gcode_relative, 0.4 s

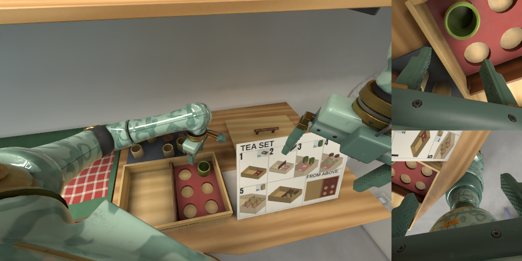R 343 -116 389, 0 1 -100, -21 -98 -1, 110. L 423 174 121, 0 1 -100, -100 6 0, 65. Base. Head 25 48. Camera 116 33 641, 61 28 -74, 42 -91 0

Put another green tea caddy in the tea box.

T2 G91 G1 X1.8 Y75.1 Z5.5 A0.2 B-0.2 C8.8 S65.3
